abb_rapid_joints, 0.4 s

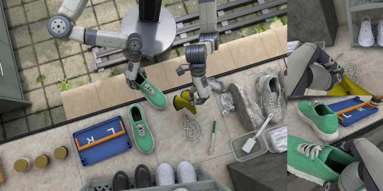R joints 81 31 -98 118 31 -84 138, 545 -29 40, 28 42 -86, 83 -55 0, 57, tips 15 13 124, 21 85 125, 4 85 125, -12 83 121, -28 84 110. L joints 47 16 -21 109 -2 -102 64, 654 204 192, 45 -18 -87, -71 -66 -23, 0, tips 17 -39 124, 25 -50 126, 6 -50 125, -10 -43 56, -22 -42 51. Torso joints 515. Base. Camera 752 -11 1066, -13 0 -99, -5 100 0
T_ROB_R: MoveAbsJ [81.1,30.5,-97.7,117.7,30.7,-83.8,138.1], vmax, fine, tool0;
T_ROB_R: g_MoveTo 57.0;
T_ROB_R: Set_thumb [15.3,12.9,124.3];
T_ROB_R: Set_index [20.8,85.2,125.4];
T_ROB_R: Set_middle [3.8,84.7,125.1];
T_ROB_R: Set_ring [-12.4,82.8,121.2];
T_ROB_R: Set_little [-27.8,83.5,109.8];
T_ROB_L: MoveAbsJ [47.3,15.8,-21.0,108.7,-1.5,-101.8,63.9], vmax, fine, tool0;
T_ROB_L: g_MoveTo 0.0;
T_ROB_L: Set_thumb [16.7,-39.4,124.4];
T_ROB_L: Set_index [25.3,-50.4,125.7];
T_ROB_L: Set_middle [5.6,-49.5,125.1];
T_ROB_L: Set_ring [-10.1,-43.0,55.9];
T_ROB_L: Set_little [-21.9,-41.8,50.6];
Set_torso [514.8];
Set_base [0.0,0.0,0.0];

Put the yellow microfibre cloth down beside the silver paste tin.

T_ROB_R: MoveAbsJ [81.1,30.5,-97.7,117.6,30.8,-83.8,138.0], vmax, fine, tool0;
T_ROB_R: g_MoveTo 42.5;
T_ROB_R: Set_thumb [14.3,40.7,118.3];
T_ROB_R: Set_index [20.0,70.3,124.4];
T_ROB_R: Set_middle [3.7,76.4,124.0];
T_ROB_R: Set_ring [-11.8,77.6,120.7];
T_ROB_L: MoveAbsJ [50.8,16.8,-18.2,99.4,-9.4,-112.4,69.1], vmax, fine, tool0;
T_ROB_L: Set_thumb [19.1,-70.8,108.4];
T_ROB_L: Set_index [18.4,-32.9,117.9];
T_ROB_L: Set_middle [4.7,-35.3,116.8];
T_ROB_L: Set_ring [-10.3,-43.2,55.8];
T_ROB_L: Set_little [-21.4,-41.8,50.5];
